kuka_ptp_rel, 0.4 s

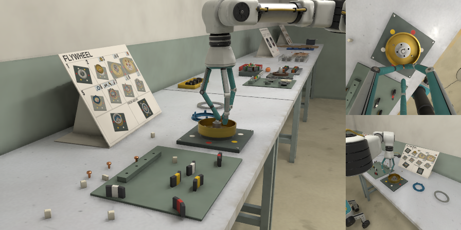R joints 113 74 -102 124 96 -93 -131, 488 -370 80, -4 -3 -100, -100 -2 4, 26, tips 0 -7 200, 8 5 201, -36 21 199. Torso joints 257. Base. Camera 207 598 356, 39 -88 -26, -91 -41 0

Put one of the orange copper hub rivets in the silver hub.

PTP_REL {A1 -0.42, A2 -0.92, A3 0.09, A4 -2.14, A5 0.20, A6 0.27, A7 4.24}
GRIP(11.4)
